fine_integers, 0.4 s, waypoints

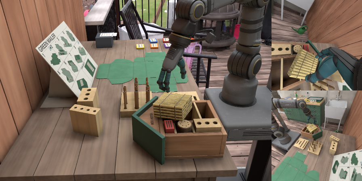R 367 219 1046, -19 -20 -96, 76 59 -27, 62, tips 13 2 105, 18 76 105, 3 77 105. Base. Camera 483 894 1400, 1 -87 -49, -100 1 -3
36685,21922,104630,-13281,-27276,4092,6201,1274,191,10462,1780,7623,10535,324,7681,10544,0,0,0

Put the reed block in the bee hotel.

35592,22321,105035,-6781,-29428,7248,6212,1282,200,10465,1777,7642,10534,330,7663,10534,1,-1,0
